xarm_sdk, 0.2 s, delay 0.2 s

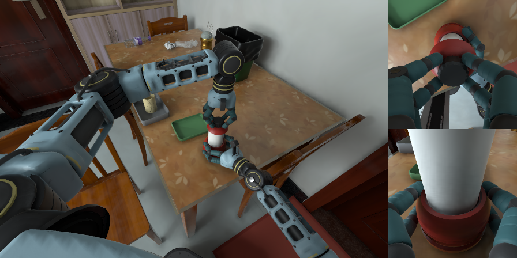R 526 139 36, 50 83 -24, 85 -52 0, 67, tips 19 -40 131, 19 43 131, -19 51 131, -19 -49 131. L 526 138 166, 0 -1 -100, 40 -92 1, 22, tips 19 19 130, 19 -20 130, -19 -20 130, -19 21 131. Base. Head 26 48. Camera 123 35 578, 60 29 -74, 44 -90 0
right.set_servo_cartesian([526.1, 138.5, 35.6, 179.9, -76.2, 58.8])
right.set_gripper_position(508)
right.move_thumb(19.5, -39.8, 130.8)
right.move_index(18.6, 43.2, 131.4)
right.move_middle(-18.6, 50.9, 131.1)
right.move_ring(-18.6, -49.1, 131.3)
left.set_servo_cartesian([525.9, 137.5, 165.6, 179.5, 0.1, 23.7])
left.set_gripper_position(170)
left.move_thumb(19.0, 19.0, 129.8)
left.move_index(18.6, -19.5, 130.1)
left.move_middle(-18.6, -20.1, 130.4)
left.move_ring(-18.6, 20.9, 130.6)
base.move(0.0, 0.0, 0.0)
head.move(26.0, 48.0)

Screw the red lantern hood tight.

right.set_servo_cartesian([525.9, 138.3, 32.7, 179.4, -75.9, 59.4])
right.set_gripper_position(396)
right.move_thumb(16.9, -10.6, 124.8)
right.move_index(25.6, -4.6, 116.5)
right.move_middle(-6.6, -5.0, 117.1)
right.move_ring(-7.6, 5.9, 115.3)
left.set_servo_cartesian([526.9, 137.8, 163.2, 179.5, 0.2, 0.3])
left.set_gripper_position(56)
left.move_thumb(18.1, 13.0, 127.7)
left.move_index(18.6, -7.5, 126.1)
left.move_middle(-18.6, -6.0, 125.4)
left.move_ring(-18.6, 7.0, 125.6)
base.move(0.0, -0.1, 0.0)
